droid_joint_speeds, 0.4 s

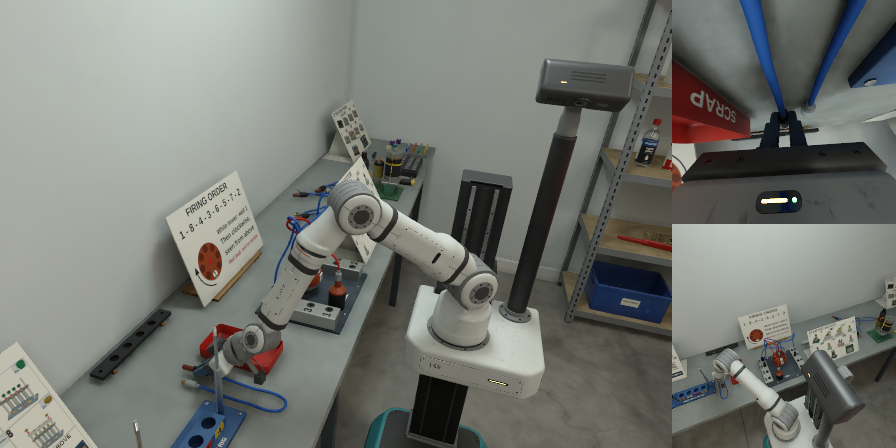R joints 56 50 104 -125 28 -27, 366 -602 825, 4 -74 -68, 100 2 4, 12. Torso joints 490. Base. Camera 1143 -61 1716, -86 -24 -45, -30 95 6

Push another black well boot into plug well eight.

[0.21, -0.30, -0.07, 0.03, -0.96, 0.55, 1.00, 0.000, 0.000, 0.000, 0.000]
